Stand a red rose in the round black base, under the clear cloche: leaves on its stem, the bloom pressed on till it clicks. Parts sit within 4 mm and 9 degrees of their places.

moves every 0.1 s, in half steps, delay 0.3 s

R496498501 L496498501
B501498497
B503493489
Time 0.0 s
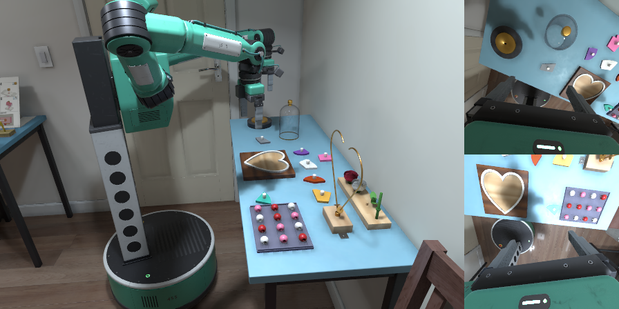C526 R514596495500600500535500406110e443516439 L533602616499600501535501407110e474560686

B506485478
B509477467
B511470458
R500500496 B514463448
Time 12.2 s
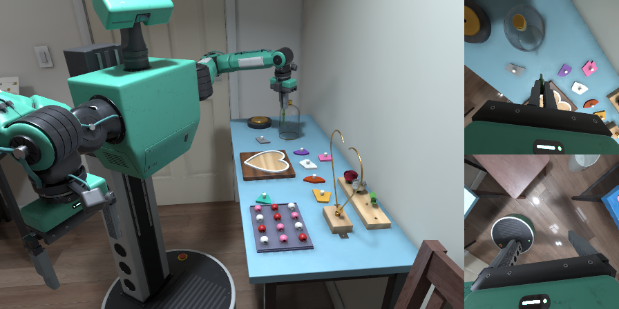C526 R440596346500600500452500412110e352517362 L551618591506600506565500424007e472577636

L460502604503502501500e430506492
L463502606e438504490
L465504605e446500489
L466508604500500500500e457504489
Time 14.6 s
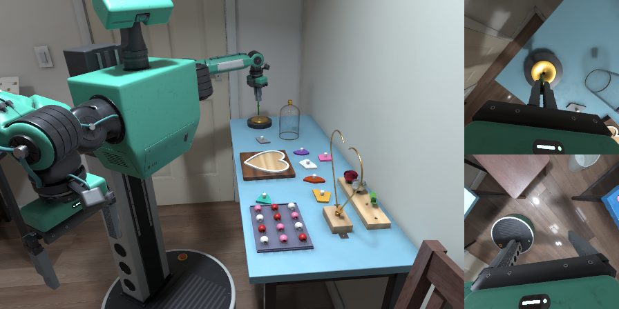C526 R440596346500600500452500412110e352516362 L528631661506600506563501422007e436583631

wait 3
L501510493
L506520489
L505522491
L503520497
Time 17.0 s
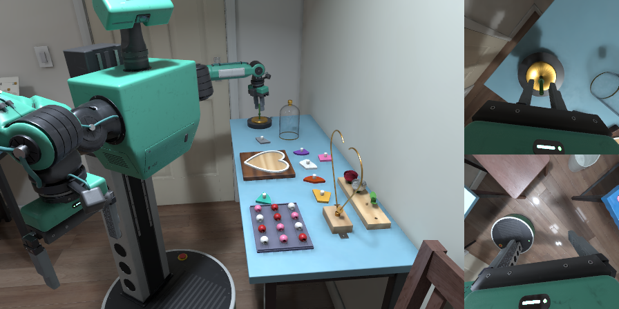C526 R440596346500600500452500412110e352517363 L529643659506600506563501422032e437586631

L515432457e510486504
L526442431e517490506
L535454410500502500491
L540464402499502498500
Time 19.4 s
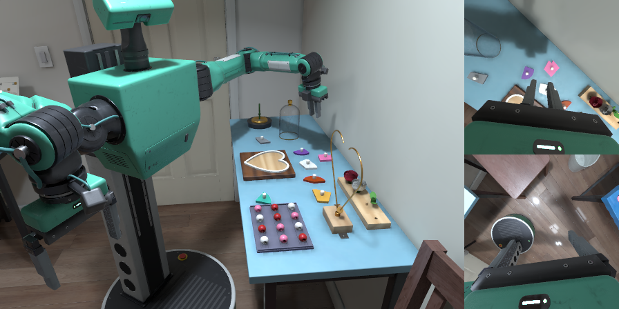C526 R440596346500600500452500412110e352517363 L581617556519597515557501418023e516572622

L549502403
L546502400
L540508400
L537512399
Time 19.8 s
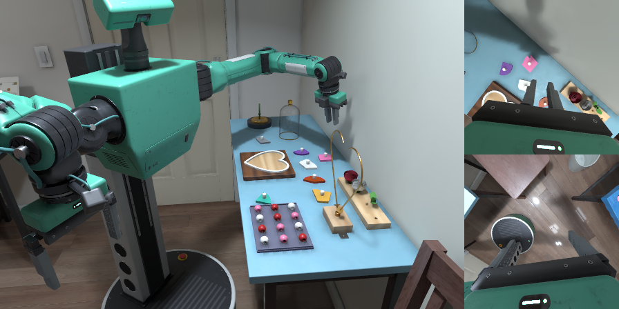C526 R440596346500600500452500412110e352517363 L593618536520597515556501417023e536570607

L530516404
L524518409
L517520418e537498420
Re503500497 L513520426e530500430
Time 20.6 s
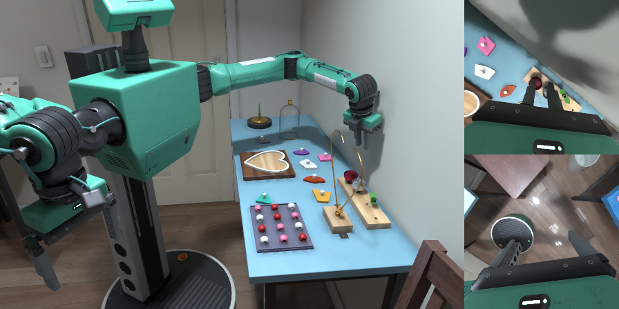C526 R440596346500600500452500412110e351517363 L608624495521596516556501417023e559569572

L504532440
L501536444
L501540448
L501546454e507516448
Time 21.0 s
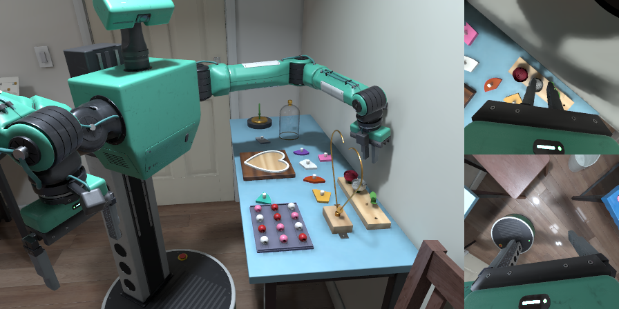C526 R440596346500600500452500412110e352517363 L610630481521596516556501417023e563572559

L501546465
L501534480
L499524492
L497516499
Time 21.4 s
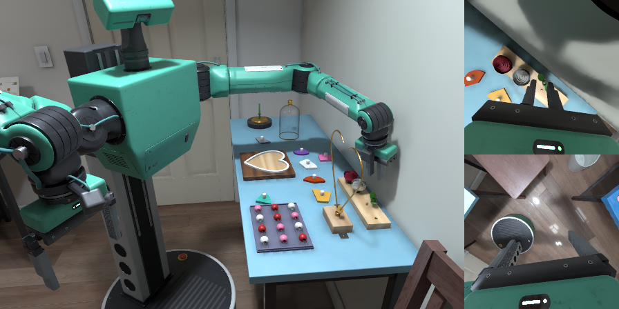C526 R440596346500600500452500412110e351517363 L610639470521596516556501417023e565575548

L498510501
hold
L498502501
L498500501
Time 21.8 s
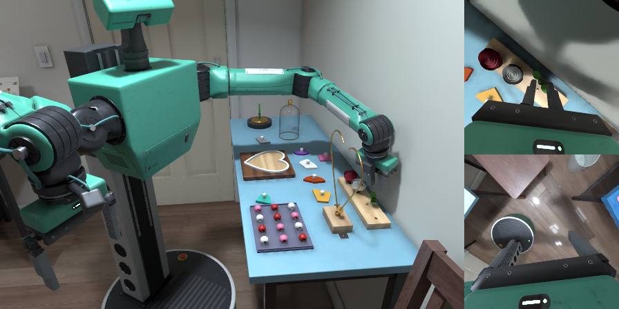C526 R440596346500600500452500412110e351517363 L610646467521596516556501417023e565579544

hold
hold
hold
hold
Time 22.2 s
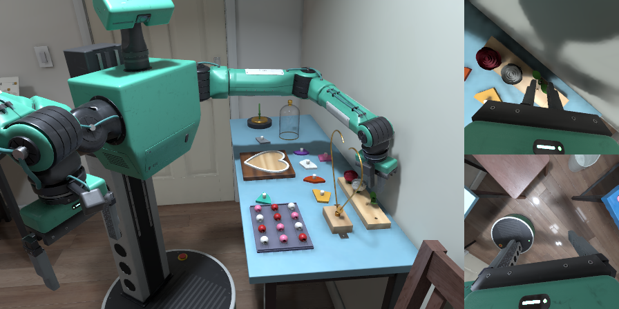C526 R440596346500600500452500412110e351517363 L610646467522596515556501417023e565579544

L500498504
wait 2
L497498503
hold
L499500503
L501510502
L501522502
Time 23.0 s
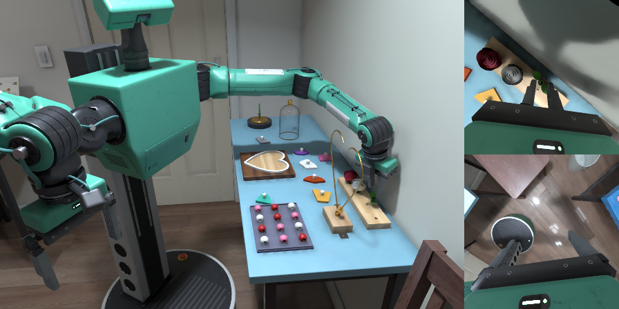C526 R440596346500600500452500412110e351517363 L610646467522596515556501417023e565579545

L498532501
L498536501
L499530503
L499520503
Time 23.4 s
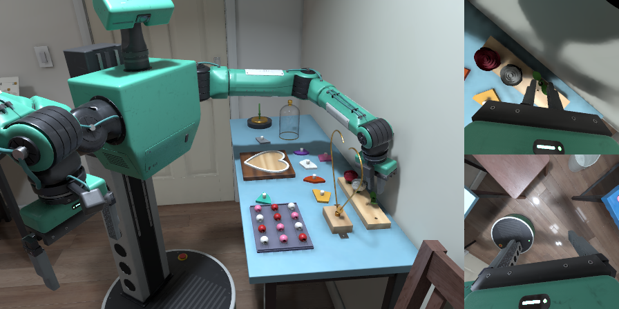C526 R440596346500600500452500412110e351517363 L610648467522596515556501417023e565580544

L499512503
L499506503
hold
hold
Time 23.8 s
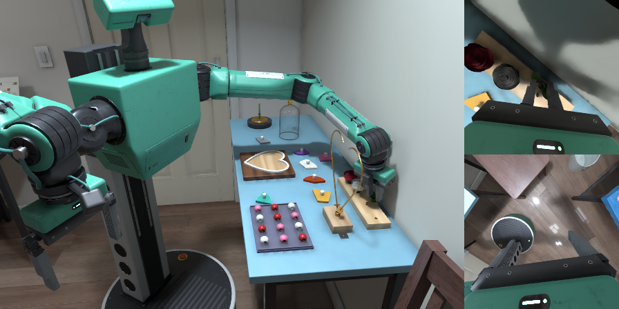C526 R440596346500600500452500412110e351517363 L610655467521596515556501417023e565584543

L501498502500500500488
hold
L498498501
hold
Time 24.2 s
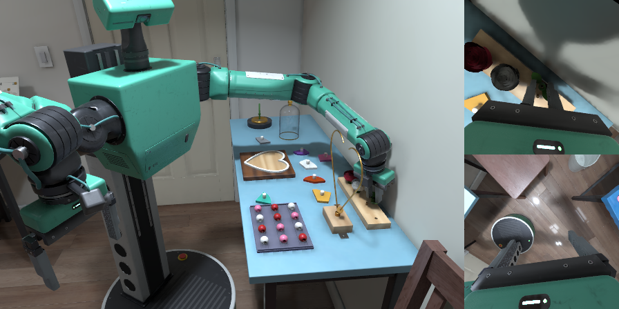C526 R440596346500600500452500412110e351517363 L610656467522596515556501417023e565584544

hold
hold
L499482503
L499464503e501478504
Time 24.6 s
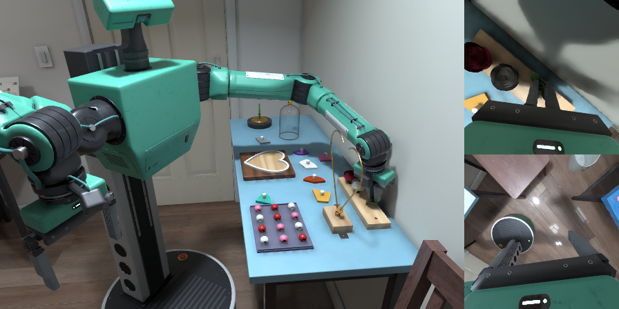C526 R440596346500600500452500412110e351517363 L610656467521596516556501417014e565584543

L499446509
L498440516
L497440531
L497448546
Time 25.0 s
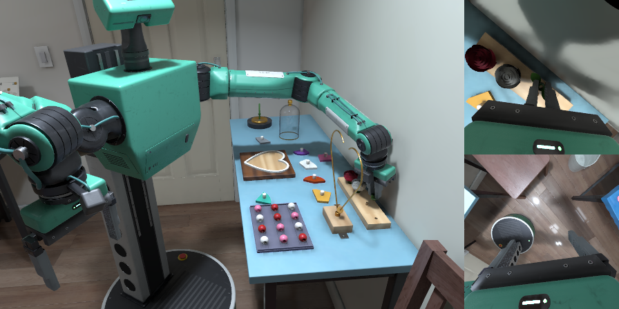C526 R440596346500600500452500412110e351517363 L610650468522596516556501417014e565580545

L496456555
L495462558
L495466562e489480554
L494470565
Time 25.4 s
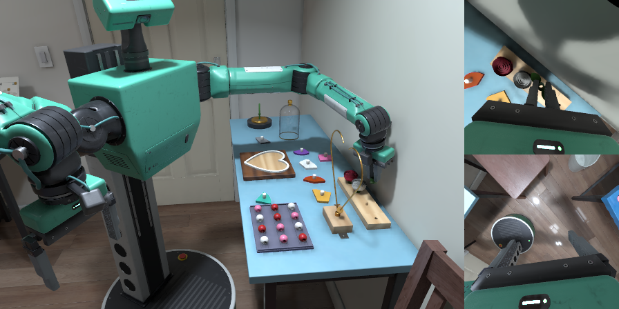C526 R440596346500600500452500412110e351517363 L610640474522596515556501417014e565576551

L495474567
L492476566
L490476566
L489476569
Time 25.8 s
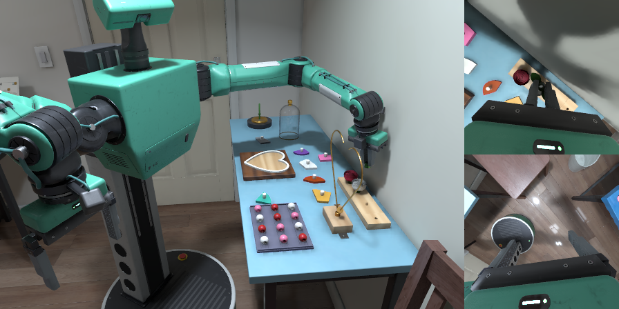C526 R440596346500600500452500412110e352517363 L609633487522596515556501417014e562573563

L487476574
L485478580
Re503502497 L482478585e463490569
L479476588e459490568
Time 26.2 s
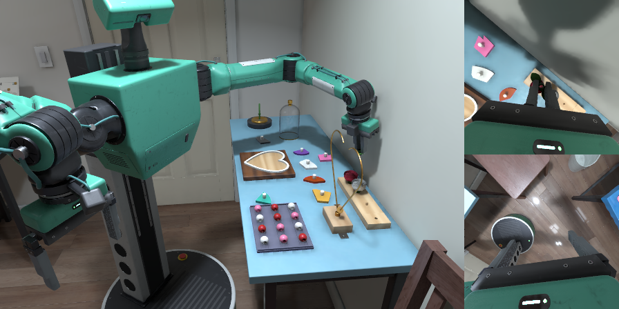C526 R440596346500600500452500412110e352517363 L607628502521596515556501417014e557571576

L475476594e450494574
L472476602
L469476605500498500500
L466478602
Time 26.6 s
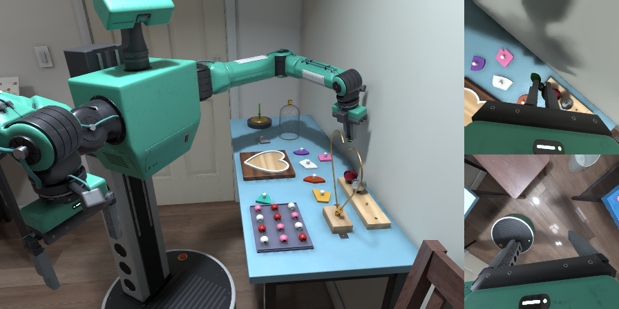C526 R440596346500600500452500412110e352517363 L603623520521596515556501417014e549570592

L461480602502496499500
L457480601
L454480600500496500500
L452482599
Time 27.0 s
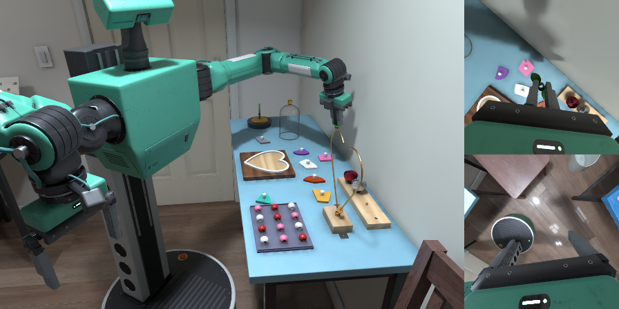C526 R440596346500600500452500412110e352517363 L596619541521597515556500417014e535570608

L449482598501496502500
L446484595501496502500e409514543
L444484591500496500500e406520540
L440486593500494500500e401520538
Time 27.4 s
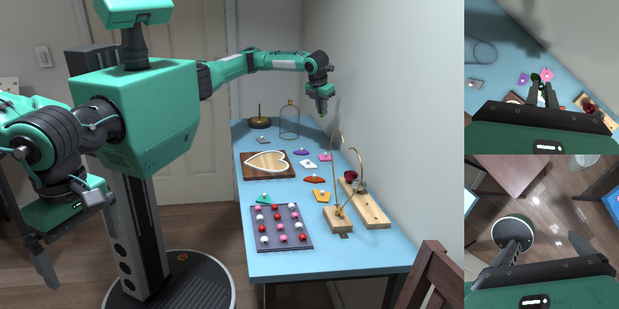C526 R440596346500600500452500412110e352517362 L585615565521596516559501419014e511572625

L439488594502494499500e402520529
L438488592503494501500
L436490588501494502500
L434494589500494500500
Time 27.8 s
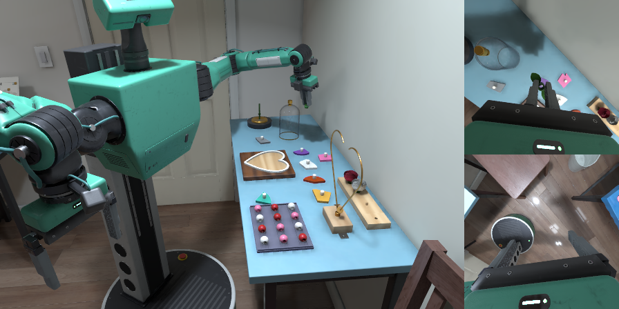C526 R440596346500600500452500412110e352517363 L574612583520597516561500421014e495575632

L435494591500494500500e399520506
L435496591e401522501
L437500590500496500500e403520496
L440502591502496499500e408516492
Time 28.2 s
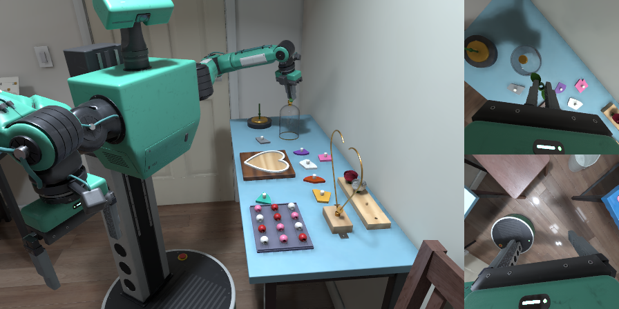C526 R440596346500600500452500412110e352517362 L561611602520596517564500424014e473578636

L441506595502496499500e413514488
L443510594501496502500e423512486
L447514594501496502500e431512485
L453518597e442510485
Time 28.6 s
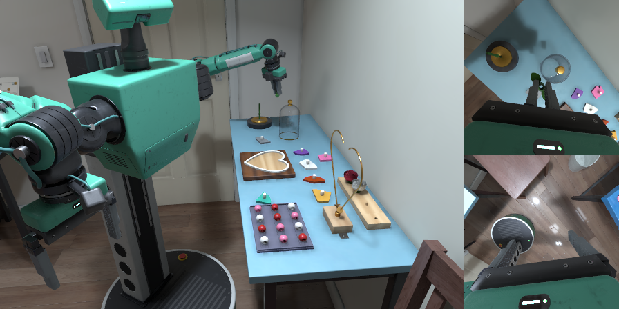C526 R440596346500600500452500412110e352517362 L547611621520596518566500425014e453583635

L456524600500498500500e453512484
L462530597
L471536583502498499500
L480538568
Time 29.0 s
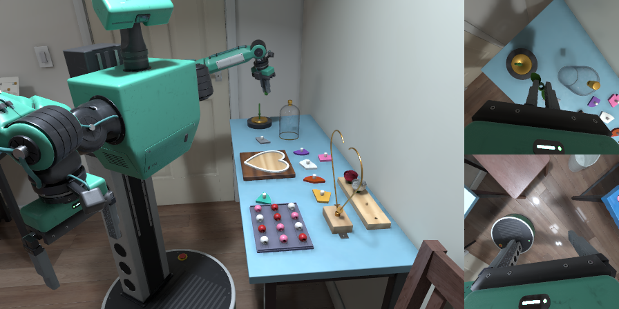C526 R440596346500600500452500412110e352517362 L536615642519597518568501427014e438585631

L488532546
L494526524
L499518509
L499510503500498500500
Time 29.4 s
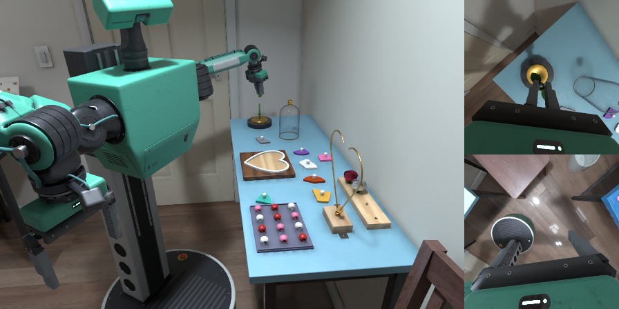C526 R440596346500600500452500412110e352517362 L530622658519597518569501427014e432587629

L500506500
hold
L500500500
hold
